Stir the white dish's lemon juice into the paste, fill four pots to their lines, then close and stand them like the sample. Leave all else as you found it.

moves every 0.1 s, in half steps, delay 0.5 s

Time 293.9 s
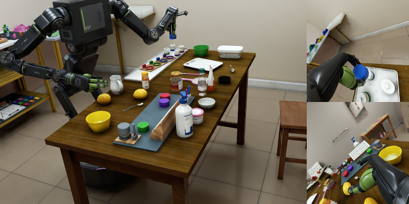C527 R424653618588526539541500409083t515497625i524595627m507596626r490540566l479539560e301626642 L524664843500600499519499402045t515484624i524425625m506425626r490458556l478459551e485641762

Ri500504498
Ri501504498 L498498499
Ri501504498
Ri501504498
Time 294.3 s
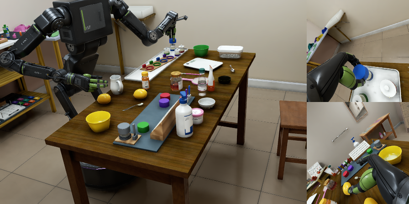C527 R424653618588526539541500409084t515497625i524595627m507596626r490540566l479539560e301626642 L524671844500600499519499402045t515485624i524425625m506425626r490458556l478459551e483644762

Ri500504498
Ri500504498 L499498497
Ri500505498 L500498496
Ri500505498
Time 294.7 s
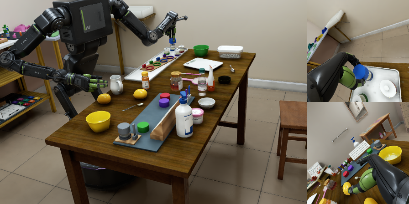C527 R424653618588526539541500409083t515497625i523595627m507596626r490540566l479539560e301626643 L524671844500600499519499402045t515485624i524425625m506425626r490458556l478459551e483644762

Ri500505498
Ri501504498
Ri501504498
Ri501504498 L498498499501498498500m499518493r500499499e489508512
